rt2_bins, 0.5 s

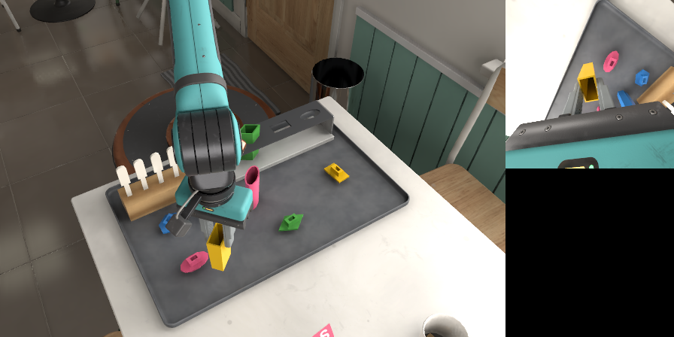R 680 -301 123, 0 0 -100, -80 -60 0, 25. Camera 1082 -497 770, -56 38 -73, 57 82 -2

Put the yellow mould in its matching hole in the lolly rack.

0 76 202 165 127 126 81 209
